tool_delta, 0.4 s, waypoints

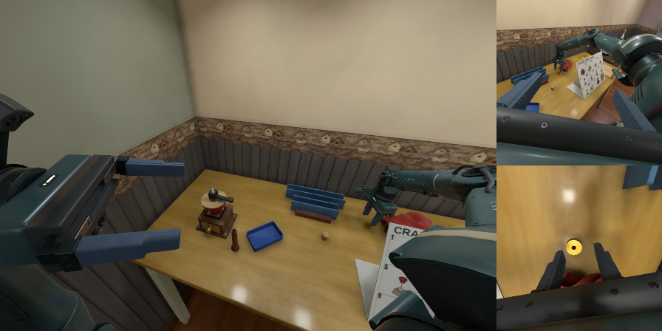R 510 567 472, -1 100 1, 4 -1 100, 45. L -94 146 154, 94 22 27, 27 2 -96, 110. Base. Camera 614, 0 54 84, 100 0 0

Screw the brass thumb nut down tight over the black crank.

R498491516500500502500 L500500500 B500500500
